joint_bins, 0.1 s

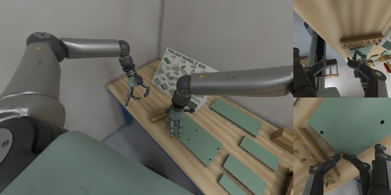R joints 104 2 -120 98 -58 10 -25, 462 27 47, -1 0 -100, -87 -50 1, 6, tips 0 -14 144, 23 87 141, 0 10 147, -23 87 141. L joints 101 53 -115 90 -65 46 -97, 488 236 126, -31 -57 -76, 72 -66 21, 24, tips 0 22 129, 23 -102 129, 0 -20 131, -23 -103 129. Torso joints 715. Base. Camera 125 35 637, 57 27 -77, 43 -90 0

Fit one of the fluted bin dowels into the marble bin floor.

130 130 129 132 127 128 129 19 128 127 128 128 126 129 128 130 128 128 126 129 128 128 128 128 128 128 128 48 128 128 128 128 128 128 128 128 128 128 128 128 128 128 128 128
